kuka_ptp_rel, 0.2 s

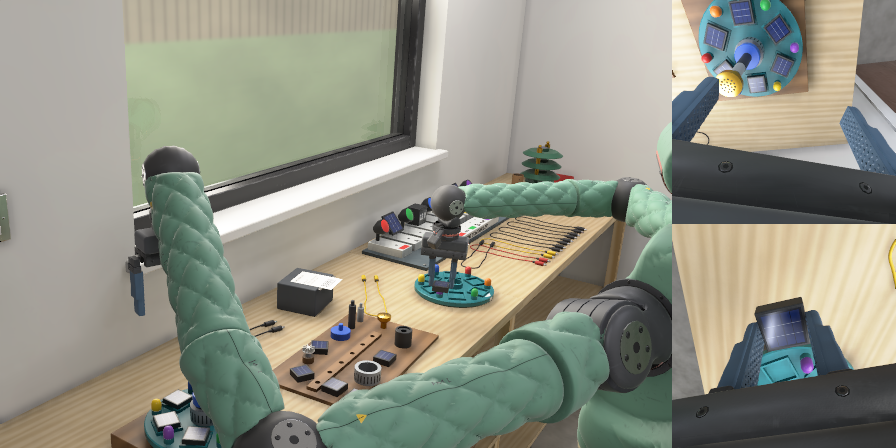R joints 89 38 -88 109 90 -91 123, 721 -76 103, 0 0 -100, 78 62 0, 39. L joints -19 87 46 105 94 -116 14, 546 715 311, 0 0 -100, 0 100 0, 110. Torso joints 558. Base. Camera -465 1154 804, 76 -57 -31, -59 -81 4

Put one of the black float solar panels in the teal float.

R: PTP_REL {A1 0.60, A2 3.07, A3 -0.44, A4 -1.25, A5 0.35, A6 0.23, A7 -8.13}
R: GRIP(33.1)
L: PTP_REL {A1 0.14, A2 0.37, A3 0.12, A4 -0.30, A5 0.32, A6 -0.20, A7 -0.01}
SET_torso({t1 -5.4})
